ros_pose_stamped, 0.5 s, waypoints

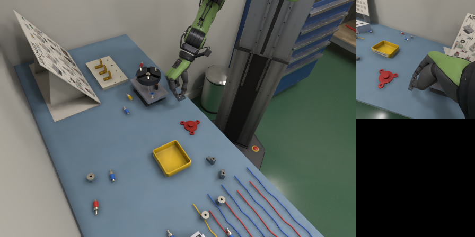R 355 -235 86, 19 27 -94, 84 -55 1, 4, tips 15 32 124, 16 58 126, 6 45 62, -10 43 56. Base. Camera 1006 31 758, -60 -24 -76, -43 90 6
pose: {position: {x: 0.3546, y: -0.2350, z: 0.0865}, orientation: {x: -0.867, y: -0.469, z: -0.153, w: 0.076}}
gripper: {position: 0.0042}
thumb: {thumb_x: 0.0154, thumb_y: 0.0321, thumb_z: 0.1243}
index: {index_x: 0.0165, index_y: 0.0577, index_z: 0.1259}
middle: {middle_x: 0.0064, middle_y: 0.0450, middle_z: 0.0624}
ring: {ring_x: -0.0100, ring_y: 0.0430, ring_z: 0.0556}
base: {forward: 0.0000, left: 0.0000, turn_left: 0.000}

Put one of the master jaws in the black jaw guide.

pose: {position: {x: 0.3599, y: -0.3620, z: 0.1888}, orientation: {x: -0.874, y: -0.463, z: -0.143, w: 0.047}}
gripper: {position: 0.0000}
thumb: {thumb_x: 0.0169, thumb_y: 0.0407, thumb_z: 0.1222}
index: {index_x: 0.0177, index_y: 0.0493, index_z: 0.1227}
middle: {middle_x: 0.0064, middle_y: 0.0450, middle_z: 0.0622}
ring: {ring_x: -0.0100, ring_y: 0.0422, ring_z: 0.0561}
